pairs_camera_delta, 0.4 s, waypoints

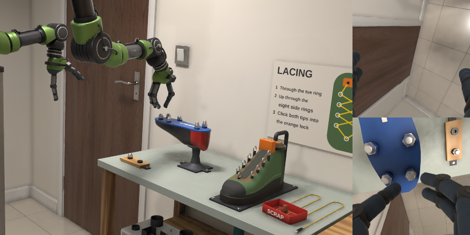R -61 -54 1744, -6 98 19, -78 7 -63, 26, tips 0 -22 146, 12 21 146, -12 21 147. L -462 -130 1828, 28 77 57, -56 61 -56, 126, tips 0 75 145, 12 -74 147, -12 -74 147. Base. Camera 1287, 6 -98 -19

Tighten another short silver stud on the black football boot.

R: position x=+4 y=+20 z=+4 grip=-4 thumb thumb_x=+0 thumb_y=+1 thumb_z=+0 index index_x=+0 index_y=+0 index_z=+1 middle middle_x=+0 middle_y=+0 middle_z=-1 | L: position x=-1 y=+0 z=-1 rotation rx=+0.0 ry=+0.1 rz=+0.4 | base forward=+0 left=+0 turn_left=+0.0
